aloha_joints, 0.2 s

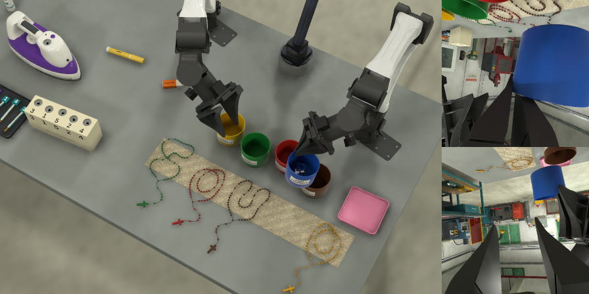R joints 40 25 63 46 52 -35, 400 92 1090, 4 84 -54, -100 0 -7, 45. L joints -10 -44 142 30 49 -27, 308 245 1018, 70 -54 -46, 61 79 1, 6. Camera 1095 732 2630, -36 -35 -87, -66 75 -2
[-0.169, -0.771, 2.477, 0.517, 0.861, -0.473, 0.08, 0.690, 0.443, 1.096, 0.799, 0.900, -0.618, 0.60]

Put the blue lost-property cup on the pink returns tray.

[-0.408, -0.798, 2.459, 0.674, 0.757, -0.601, 0.04, 0.684, 0.437, 1.102, 0.807, 0.895, -0.623, 0.60]
